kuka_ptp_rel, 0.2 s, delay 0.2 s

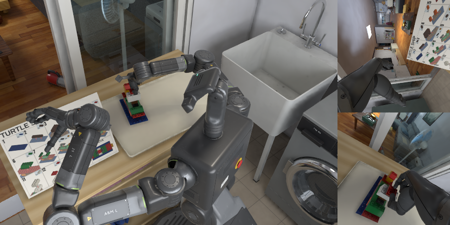R joints 91 37 -81 104 53 -101 91, 536 -175 156, 0 0 -100, 86 -51 0, 8, tips 18 30 107, 18 62 108, 6 45 63, -10 43 57, -21 41 52. L joints 98 63 -45 126 52 -110 1, 425 371 412, 37 69 -63, -92 36 -15, 96, tips 15 12 123, 21 -106 124, 4 -106 125, -13 -107 122, -28 -104 102. Torso joints 275. Base. Camera -268 670 1201, 40 -57 -72, -80 -60 4

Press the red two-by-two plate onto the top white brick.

R: PTP_REL {A1 -0.04, A2 0.26, A3 0.02, A4 0.05, A5 -0.02, A6 0.14, A7 -0.17}
R: GRIP(0.0)
